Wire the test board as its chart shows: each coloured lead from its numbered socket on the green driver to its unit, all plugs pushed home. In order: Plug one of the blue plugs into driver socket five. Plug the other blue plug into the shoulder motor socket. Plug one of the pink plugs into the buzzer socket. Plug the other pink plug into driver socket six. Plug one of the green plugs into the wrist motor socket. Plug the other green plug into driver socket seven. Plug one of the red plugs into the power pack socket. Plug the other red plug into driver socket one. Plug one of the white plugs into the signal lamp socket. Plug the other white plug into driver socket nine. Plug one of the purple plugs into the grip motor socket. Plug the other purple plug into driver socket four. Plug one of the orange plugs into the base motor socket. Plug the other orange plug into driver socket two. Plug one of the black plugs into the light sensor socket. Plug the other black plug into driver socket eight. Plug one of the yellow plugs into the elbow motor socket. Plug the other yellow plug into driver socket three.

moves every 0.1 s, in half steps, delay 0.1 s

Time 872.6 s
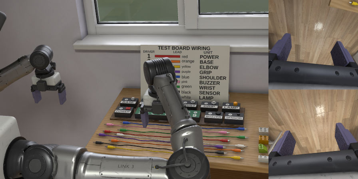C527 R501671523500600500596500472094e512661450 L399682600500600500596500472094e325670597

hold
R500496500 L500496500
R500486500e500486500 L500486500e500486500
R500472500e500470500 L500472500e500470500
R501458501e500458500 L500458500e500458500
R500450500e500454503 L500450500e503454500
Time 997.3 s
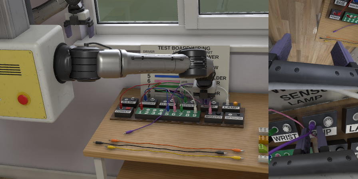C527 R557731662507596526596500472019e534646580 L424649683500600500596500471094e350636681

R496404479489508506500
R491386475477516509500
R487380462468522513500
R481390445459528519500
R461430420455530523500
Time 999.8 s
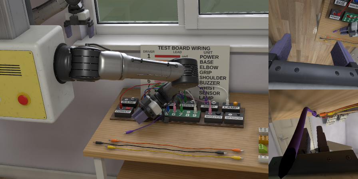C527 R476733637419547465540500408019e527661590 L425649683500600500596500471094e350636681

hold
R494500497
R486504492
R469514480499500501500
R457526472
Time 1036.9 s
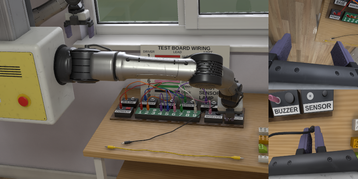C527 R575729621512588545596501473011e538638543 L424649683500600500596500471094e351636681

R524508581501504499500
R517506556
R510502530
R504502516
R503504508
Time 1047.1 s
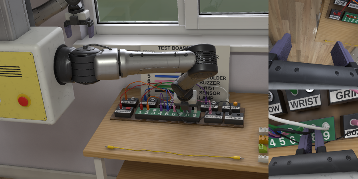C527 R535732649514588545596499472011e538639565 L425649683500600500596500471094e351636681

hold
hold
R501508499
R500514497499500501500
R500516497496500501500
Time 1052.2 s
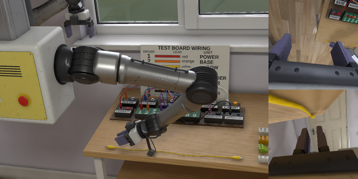C527 R454735605415547525472500404019e535659552 L425649683500600500596500471094e350636681

R479530507e486538509
R493520501e492522500
R500510500e497508497
Re499504499
hold
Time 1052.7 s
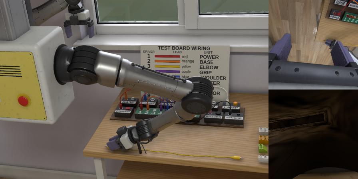C527 R449741606415547525471500404019e533664553 L425649683500600500596500471094e350636681

hold
R500500500500500500481
hold
hold
hold
hold
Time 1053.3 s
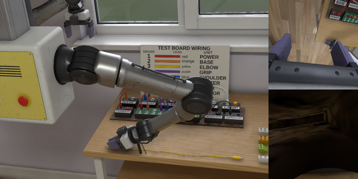C527 R449741606415547525471500404011e533664553 L425649683500600500596500471094e350636681

hold
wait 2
R500492500
R501480501
R510456504500498497500e511468491
R517432508499492493500e518448493
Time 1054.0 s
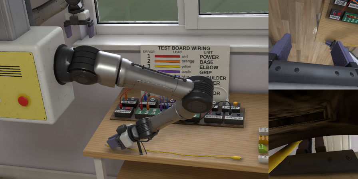C527 R450736607416547525472500404011e534661552 L424649683500600500596500471094e350636681

R526420514496482484500e520436500
R533418521493474476500e516442501
R545418525493466468500
R565418534497458458500
R584422543500452452500
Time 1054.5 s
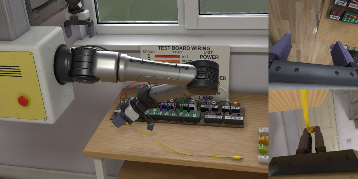C527 R461714612427568502498501400011e538645553 L424649683500600500596500471094e350636681

R595436555503450449500
R596452565508450449500
R592466575513448450500
R585476584517448452500
R575482594521448453500e492488576
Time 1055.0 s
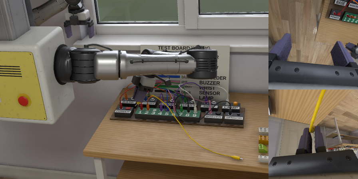C527 R486702631470594486543501410011e538640567 L425649683500600500596500471094e350636681

R567486600527448456500
R561492603531448457500
R557498604535448462500
R553502606539446466500
R550510606542446469500e492502528
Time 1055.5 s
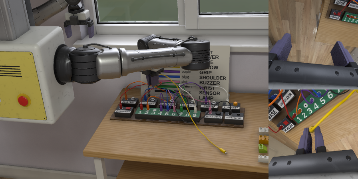C527 R502699658508599511580500440011e535639582 L424649683500600500596500471094e350636681

R551524604544448473500
R544546592541454479500
R527584558530466487500
R511608525517480494500
R501604507
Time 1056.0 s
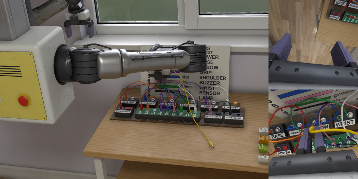C527 R512715678514589544596499471011e533647585 L424649683500600500596500471094e350636681

R499582501503496500500e489532511
R499558499
R499538499
R499528499
R499522499
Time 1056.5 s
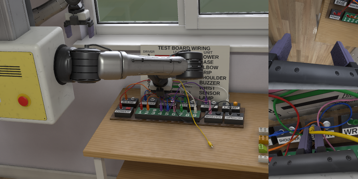C527 R512729678514588545596500472011e530653588 L425649683500600500596500471094e351636681

R500516497
R500512497
hold
hold
hold
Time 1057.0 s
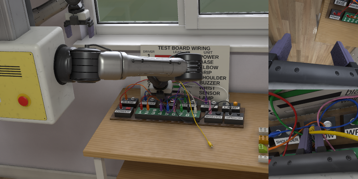C527 R512731678514588546596500472011e530654588 L425649683500600500596500471094e350636681

hold
R500510497496500501500
R500514497492500503500
R499516496486500503500
R499516493483500503500
R499518493484500504500
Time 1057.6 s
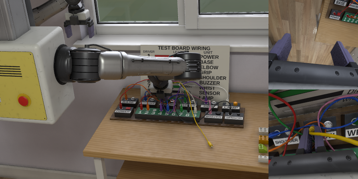C527 R512733678512591539596500472011e529654590 L425649684500600500596500471094e350636681

R499520490487500504500
R499520490490502501500
R497518492
hold
R497518492496500501500
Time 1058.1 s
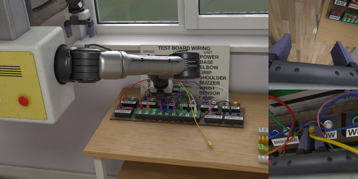C527 R511734678511593535596499472011e528654592 L425649684500600500596500471094e350636681

hold
hold
R499510496496500501514
R500502500496500501508
hold
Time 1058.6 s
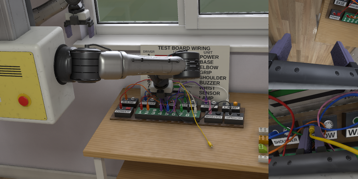C527 R511734678510593534596500472011e528654592 L425649684500600500596500471094e350637681

R500500500
R500500500499500499500
hold
R500494497
R499482493
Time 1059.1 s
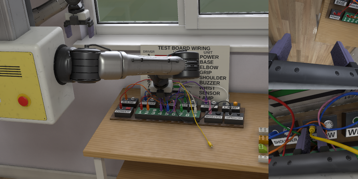C527 R511733678511594533596499472019e528654592 L424649683500600500596500471094e351636681

R497456489e514472483
R494426483499498501500e520458477
R494396477492492503500e521446476
R493380473480486506500
R486378458470480507500
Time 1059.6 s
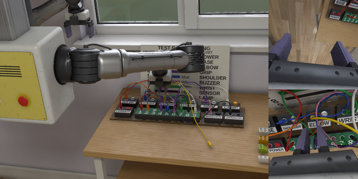C527 R510712672507596527597499477019e533642586 L425649683500600500596500471094e350636681

R483392435465476507500
R485438401458476506500
R498486377452478506500
R531524375445480504500e510496462
R566542388441480503500e506500475
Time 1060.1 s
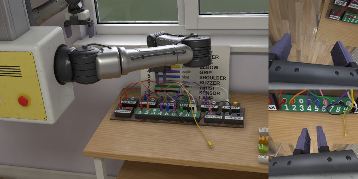C527 R510699646501599489600499498019e537635576 L424649683500600500596500471094e350636681

R589552405438482500500e500510497
R597556416434484499500e494516520
R597562422431486496500
R594566427428488493500
R583574430428488490500
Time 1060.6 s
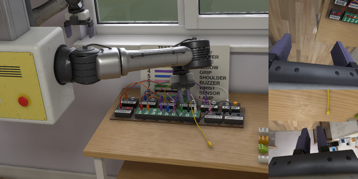C527 R536715624508575434599500512019e535641582 L425649683500600500596500471094e351637681

R570578435433490490500
R549574445456494493500
R530564456477496494500
R515542473
R506524489497498500500
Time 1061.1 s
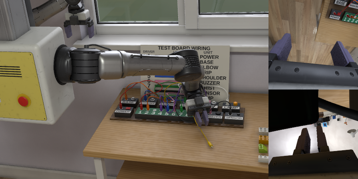C527 R547732611515547413599500517019e528655592 L425649683500600500596500471094e351637681

R503510497
hold
hold
R501500490
R503502477
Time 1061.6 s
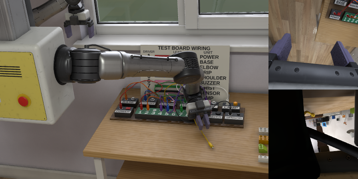C527 R548733610515547413599500517019e528656591 L424649684500600500596500471094e351637681

R510510445500496500500e517484466
R514520421500492500500e521484450
R512528428500494500500e515500456
R507534453500496500500
R503528480
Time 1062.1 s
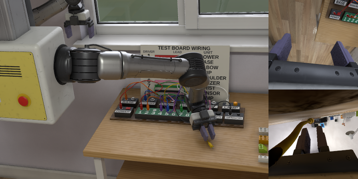C527 R550739594519547414598500522019e532655582 L425649683500600500596500471094e350637681

R501518496
hold
R500502500
hold
hold
R500500500500500500482
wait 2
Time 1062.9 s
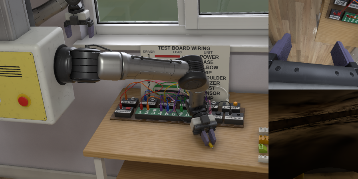C527 R551741594519547414598500522019e531656582 L425649683500600500596500471094e351637681

hold
hold
hold
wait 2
R500494500
R499482501503500500500
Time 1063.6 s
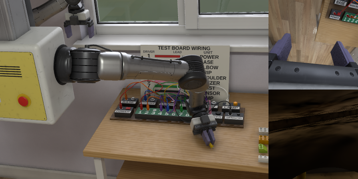C527 R551741594519547414598500522010e532656582 L424649683500600500596500471094e351637681

R486456509510502501500
R472434517521504504500
R453430527542506508500
R437438533562508511500
R422450536572512512500
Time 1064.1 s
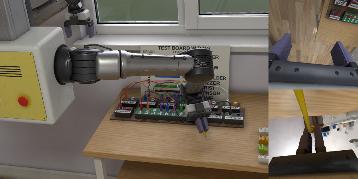C527 R541726599514572432598499518011e538643566 L425649684500600500596500471094e350637681

R414462539575514512500
R407474546575516510500
R401484549575518507500
R396494557574520503500
R393500568572524501500
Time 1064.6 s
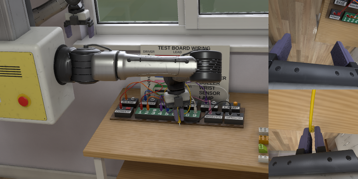C527 R516719611503600492600498502011e539637546 L425649683500600500596500471094e350637681

R397514587569528498500e502512533
R409524604565530494500e500534574
R431534621555530493500e495552602
R454542626542528494500
R485536623525518497500
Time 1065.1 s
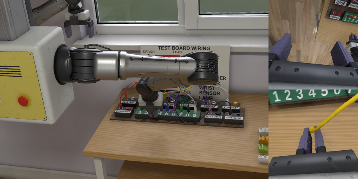C527 R495726639513590541597498475011e537647565 L424649683500600500596500471094e350636681

R509526607510506499500
R519512581
R516504555e492500540
R507502532
R504504518
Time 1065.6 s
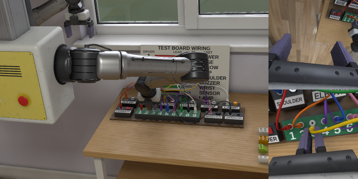C527 R498729658514588545596499472011e534650579 L425649683500600500596500471094e350636681

R503506506
R501508501
R500510500
R500510500
hold
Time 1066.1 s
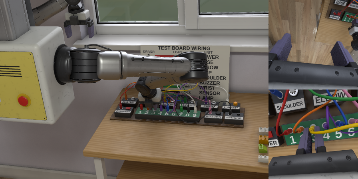C527 R498731659514588545596499472010e533651580 L424649684500600500596500471094e350636681

R501504499
hold
hold
R500508497
R500514497
R501518496
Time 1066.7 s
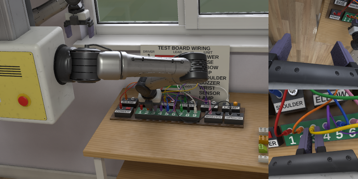C527 R498733659514588546596499472010e533652580 L425649684500600500596500471094e350636681

R500520494
R500520494
R501518493
R500516492
hold
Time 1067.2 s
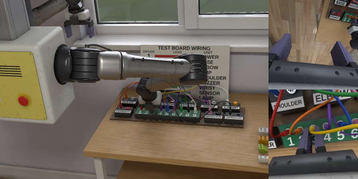C527 R498734659514587547596499472010e533653580 L425649684500600500596500471094e350636681

hold
R500508497496502499514
R501502499496500499512
R500500500497500500500
hold
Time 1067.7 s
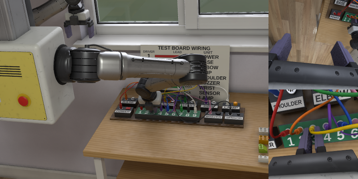C527 R498734659514588546596499472010e533653580 L424649683500600500596500471094e350637681

hold
R499500499
R499496493
R496492484
R490482468
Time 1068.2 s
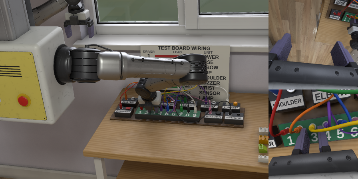C527 R498733658515588545596499472022e533653579 L425649683500600500596500471094e350636681

R486476455
R490480465
R494490483
hold
hold
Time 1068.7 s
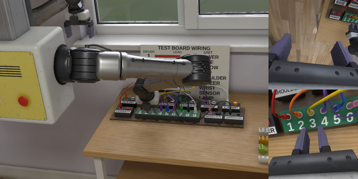C527 R495729651515588546596499472022e535651574 L424649683500600500596500471094e350636681

hold
R500496494499500501538e503490500
R499486487
R503458472
R507430456496500501500
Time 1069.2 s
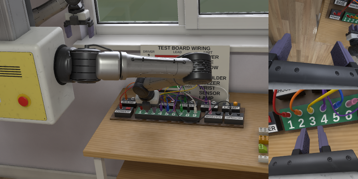C527 R495725648514588545596499472026e536648571 L424649684500600500596500471094e351637681

R518408450490500504500
R527402456486500506500
R528412466487500504500
R523434474492500503500
R514460486
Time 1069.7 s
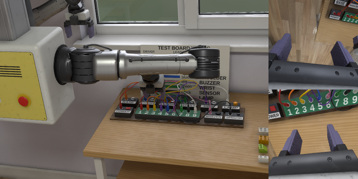C527 R501702637511592537596500472060e539637554 L425649683500600500596500471094e350637681

R507482496499500501500
R503494500
hold
hold
hold
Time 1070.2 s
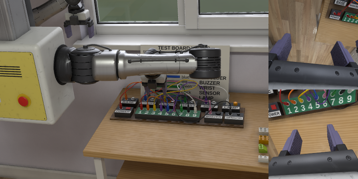C527 R502700636510593536596500472060e539636553 L425649683500600500596500471094e351637681

hold
hold
hold
hold
hold
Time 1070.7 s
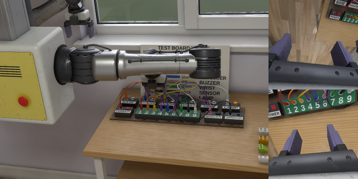C527 R502700636510593536596500472060e539636553 L425649683500600500596500471094e351637681

done
